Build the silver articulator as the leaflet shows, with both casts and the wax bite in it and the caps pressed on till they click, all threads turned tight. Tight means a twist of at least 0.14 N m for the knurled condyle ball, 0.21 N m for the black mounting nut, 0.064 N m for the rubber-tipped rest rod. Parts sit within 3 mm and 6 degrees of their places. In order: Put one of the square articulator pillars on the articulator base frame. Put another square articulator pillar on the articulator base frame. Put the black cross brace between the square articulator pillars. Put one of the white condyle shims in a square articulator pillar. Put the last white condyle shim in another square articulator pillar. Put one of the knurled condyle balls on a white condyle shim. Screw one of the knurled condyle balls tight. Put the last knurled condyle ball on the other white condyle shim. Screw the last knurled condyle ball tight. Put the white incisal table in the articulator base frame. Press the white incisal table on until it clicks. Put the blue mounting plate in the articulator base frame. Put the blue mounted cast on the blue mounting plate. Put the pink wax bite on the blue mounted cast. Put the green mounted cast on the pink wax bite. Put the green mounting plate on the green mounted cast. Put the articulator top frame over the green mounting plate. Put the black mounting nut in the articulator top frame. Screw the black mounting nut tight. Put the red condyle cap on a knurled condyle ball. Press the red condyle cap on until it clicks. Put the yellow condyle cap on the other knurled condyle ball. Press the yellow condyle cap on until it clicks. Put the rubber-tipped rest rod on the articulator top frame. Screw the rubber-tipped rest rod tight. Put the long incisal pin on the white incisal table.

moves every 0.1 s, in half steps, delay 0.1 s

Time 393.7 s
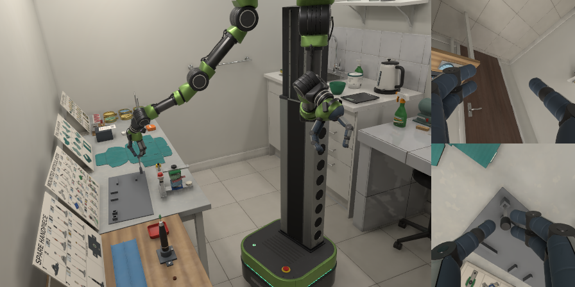C523 R379696684499600500588501452018t500482645i512517647m488517647e471602693 L582619503492579439580469449067t500542645i512458647m488459647e596628614

Rt500505500i500495500m500495500
hold
Ri500495500m500495500
Rt500505500i500495500m500494500
Rt500505500i500495500m500494500
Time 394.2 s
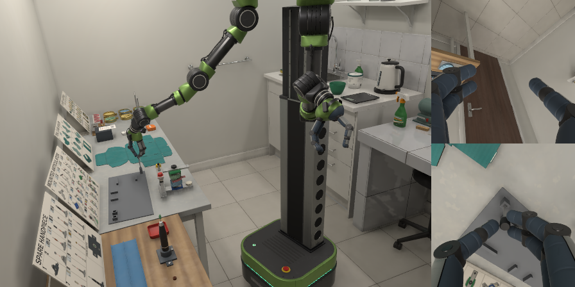C523 R379696684499600500588501452008t500487645i512512647m488511647e471602693 L582619503492579439580469449067t500542645i512458647m488459647e596628614

Ri500495500m500494500
Rt500501499i500498499m500498499
Rt500504498i500497498m500496498
Rt500507496i500496497m500495497
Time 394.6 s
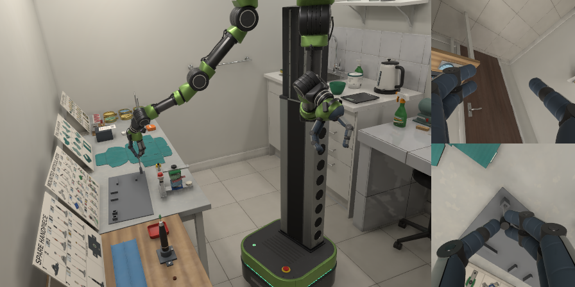C523 R379696684499600500588501452005t500488646i512510647m488509647e471602693 L582619503492579439580469449067t500542645i512458647m488459647e596628614

Rt500507497i500496498m500496498
Ri500495498m500495498
Rt500505499i500496499m500496499
Rt500504499m500497499
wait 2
R501472501m500496498
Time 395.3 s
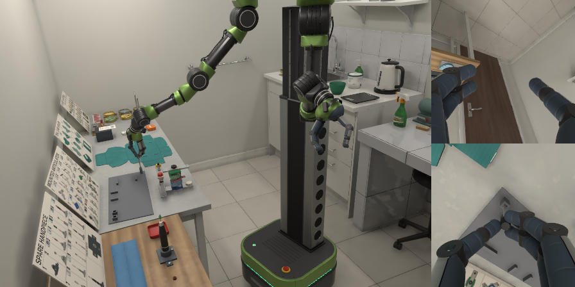C523 R379696684499600500588501452003t500489645i512510647m488509647e471602693 L582619503492579439580469449067t500542645i512458647m488459647e596628614

R503444500
R512410495499496499500
R526392487499492499500
R554392467499484499500t500505498
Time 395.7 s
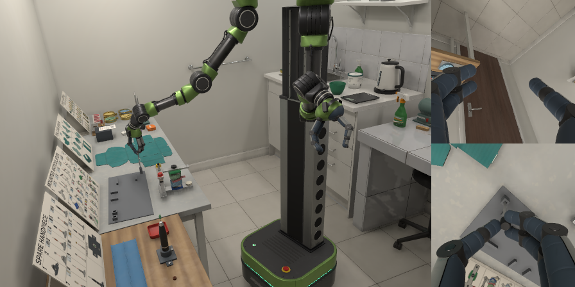C523 R380687683499600500588501453003t500489645i512510647m488509647e479609695 L582619503492579439580469449067t500542645i512458647m488459647e596628614

R584404447500478500500t500506497i500495498m500495498
R609424430500474500500
R622440420500474500500t500506498
R627454416499474499500
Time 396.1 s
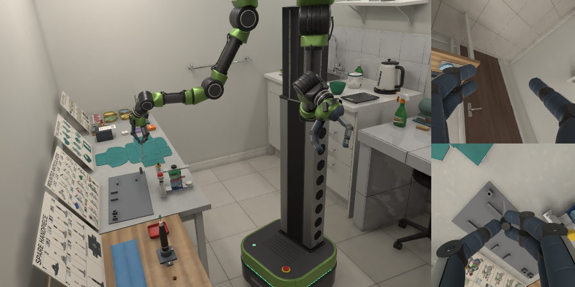C523 R393671675498600500593501464003t500489645i512510646m488509647e495619695 L582619503492579439580469449067t500542645i512458647m488459647e596628614

R630462416500474497500
R631470415500474497500
R631476415500474497500
R631482415499474499500
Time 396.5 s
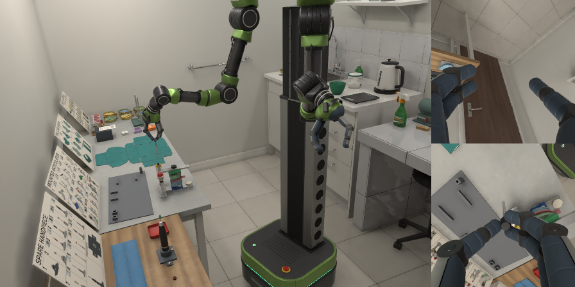C523 R415665660499600500598501478003t500489645i512510647m488509647e511624695 L582619503492579439580469449067t500542645i512458647m488459647e596628614

R631488415499474499500
R628494415499474499500
R621500422499474499500
R599512436500476500500
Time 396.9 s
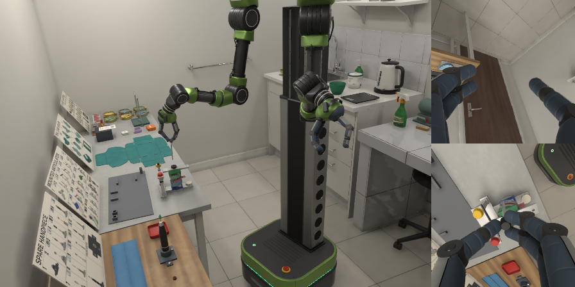C523 R437663646499600499600501493003t500489645i512510647m488509647e522627698 L582619503492579439580469449067t500542645i512458647m488459647e596628614

R571520454499480499500
R542520472499486499500
hold
hold
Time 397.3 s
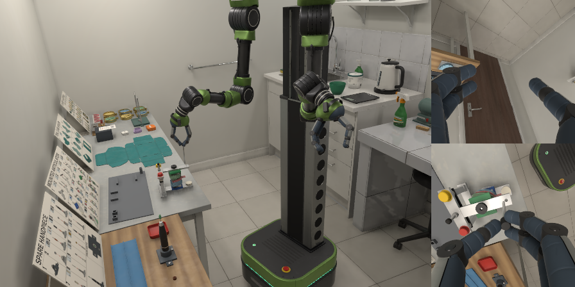C523 R448665638499600499600501504003t500489645i512510647m488509647e526627699 L582619503492579439580469449067t500542645i512458647m488459647e596628614

hold
hold
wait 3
R500498503
hold
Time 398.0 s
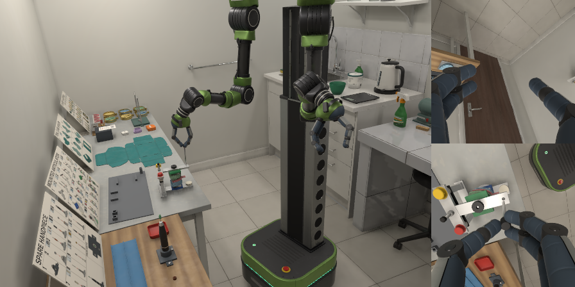C523 R448666638499600499600501505003t500489645i512510647m488509647e526627699 L582619503492579439580469449067t500542645i512458647m488459647e596628614

hold
R498500504501500499500
R496500504506500495500
R496502504507500493500
R496504501
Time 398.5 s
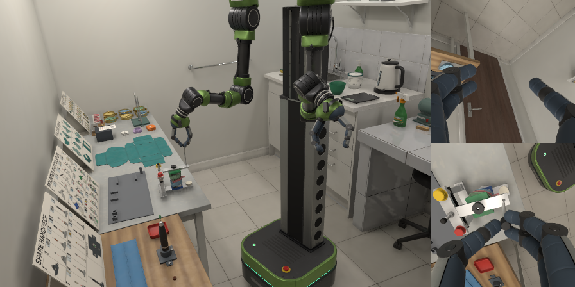C523 R448666638502600501600498505003t500489645i512510647m488509647e525627698 L582619503492579439580469449067t500542645i512458647m488459647e596628614

R499506501
R501508501
R503510503
R503512503
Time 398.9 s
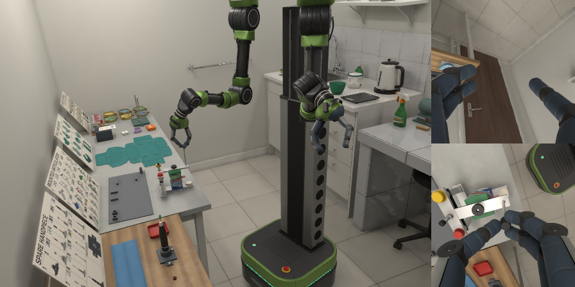C523 R448667638503600502600497505003t500489645i512510647m488509647e524627698 L582619503492579439580469449067t500542645i512458647m488459647e596628614

R501512501
R501512501
R501510501
R501510501
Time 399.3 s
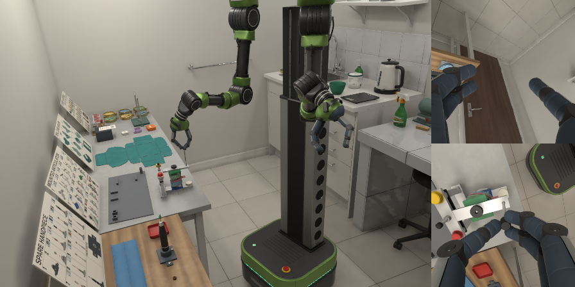C523 R448670638503600503600497505003t500489645i512510647m488509647e524627698 L582619503492579439580469449067t500542645i512458647m488459647e596628614

R500508503
hold
hold
R501500501
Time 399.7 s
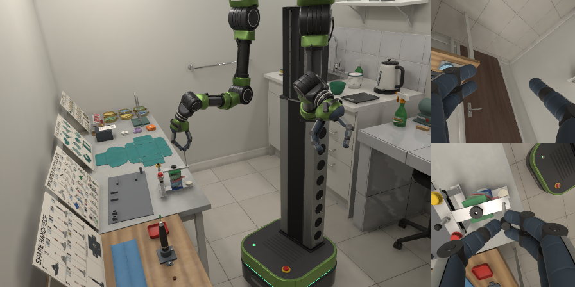C523 R448671638503600502600497505003t500489645i512510647m488509647e525627698 L582619503492579439580469449067t500542645i512458647m488459647e596628614

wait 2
R501510501
R500524500501500499500
R500546500503500497500
R500562500
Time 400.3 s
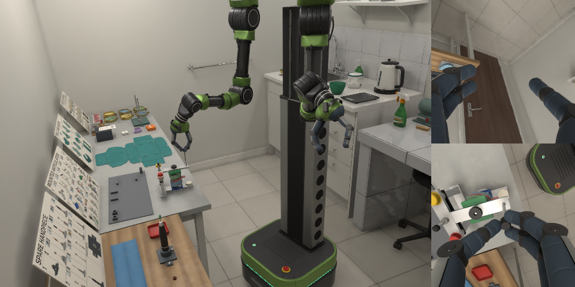C523 R448673638503600503600497505003t500489645i512510647m488509647e524627698 L582619503492579439580469449067t500542645i512458647m488459647e596628614

R501570501
R503570503
R501558504
R501546504
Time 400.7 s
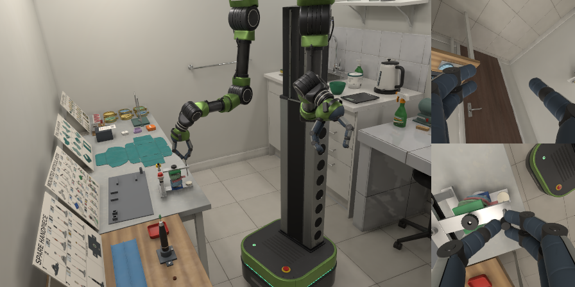C523 R448685638504600504600496505003t500489645i512510647m488509647e524627698 L582619503492579439580469449067t500542645i512458647m488459647e596628614

R501530504
R501518501
R501508501
hold
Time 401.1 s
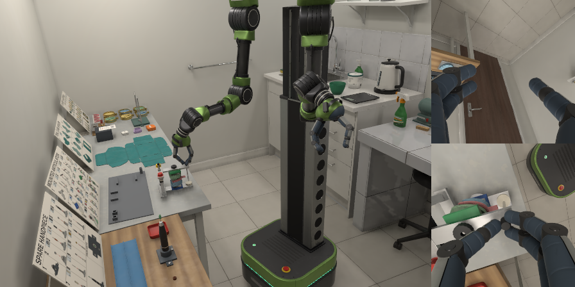C523 R448690638504600504600496505003t500489645i512510647m488509647e524627698 L582619503492579439580469449067t500542645i512458647m488459647e596628614

hold
R501502501
R501504501
R501506501
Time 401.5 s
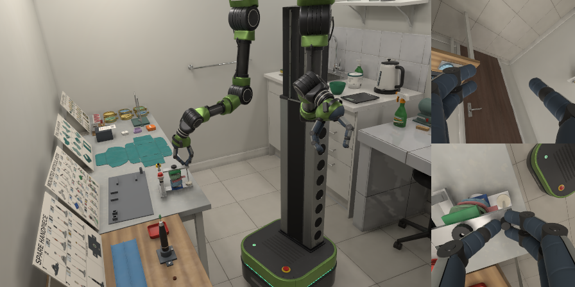C523 R448691638504600504600496505003t500489645i512510647m488509647e524627698 L582619503492579439580469449067t500542645i512458647m488459647e596628614

R501506504499500501500
R503506506497500503500
R504504507496500504500
R505502506
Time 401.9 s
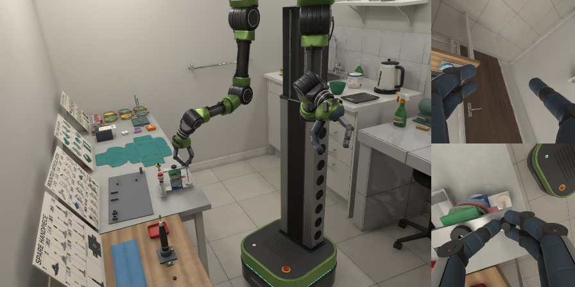C523 R448692638503600503600497505003t500490645i512510646m488508647e525627699 L582619503492579439580469449067t500542645i512458647m488459647e596628614

R505502506496502501500
hold
hold
R501502504500500500500
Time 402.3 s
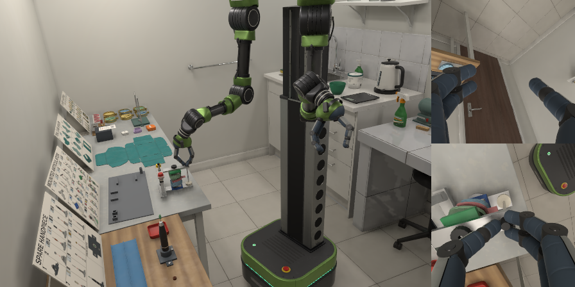C523 R448692639502600501600498504003t500489645i512510646m488508646e526627700 L582619503492579439580469449067t500542645i512458647m488459647e596628614

R501502501
R501502501501500499500
hold
hold
hold
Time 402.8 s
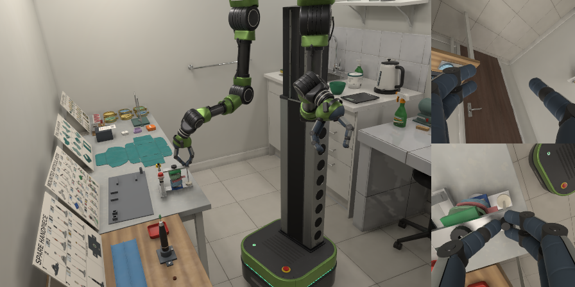C523 R448692639502600501600498504003t500490645i512510646m488508647e526627699 L582619503492579439580469449067t500542645i512458647m488459647e596628614

R501504504t500503499i500497499m500498499
Rt500499500i500499500m500499500
Rt500498500i500502500m500502500
R503504503t500497500i500503500m500503500
R501500501t500497500i500505500m500505500
R501492501t500492500i500509500m500510500
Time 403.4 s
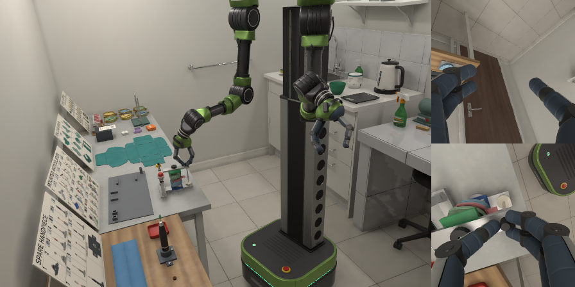C523 R448692639502600502600498504008t500487645i512513646m488511647e526627699 L582619503492579439580469449067t500542645i512458647m488459647e596628614

R501472501t500486500i500512500m500513500
R501448501t500488500i500508500m500510500
R503420506t500494500
R501400513t500499500m500502500
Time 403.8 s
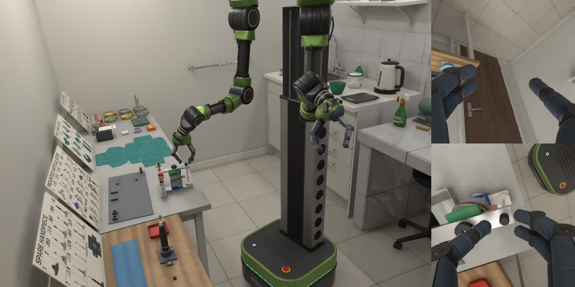C523 R448685639502600501600498504031t500474645i512523646m488523647e526627700 L582619503492579439580469449067t500542645i512458647m488459647e596628614

R500390527t500501500
R500392544
R498416557t500501500
R499444558
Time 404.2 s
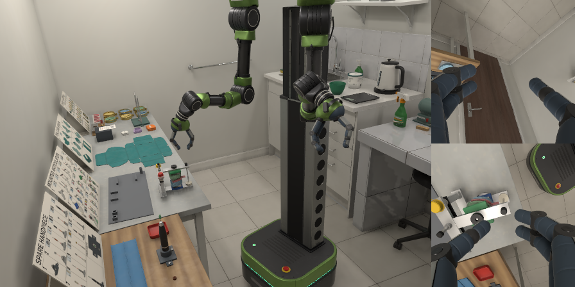C523 R448667645502600501600498504031t500475645i512523646m488523647e527628702 L582619503492579439580469449067t500542645i512458647m488459647e596628614

R500472544
R500488524
hold
hold
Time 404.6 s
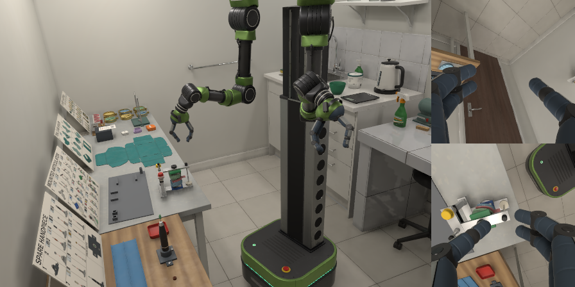C523 R448664650502600501600498504030t500476645i512523646m488523647e529628703 L582619503492579439580469449067t500542645i512458647m488459647e596628614

hold
hold
hold
hold
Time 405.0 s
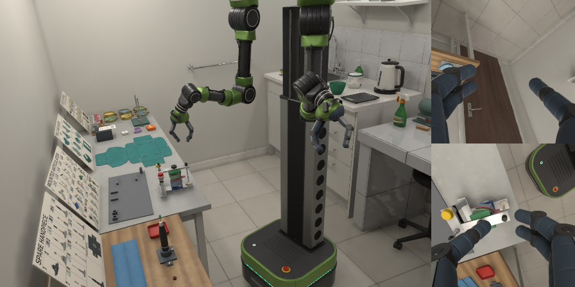C523 R448664650502600502600497504030t500476645i512523646m488523647e529628703 L582619503492579439580469449067t500542645i512458647m488459647e596628614

hold
hold
hold
hold
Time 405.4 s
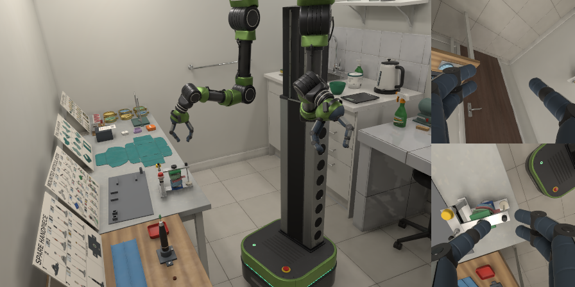C523 R448664650502600502600498504030t500476645i512523646m488523647e529628703 L582619503492579439580469449067t500542645i512458647m488459647e596628614

done
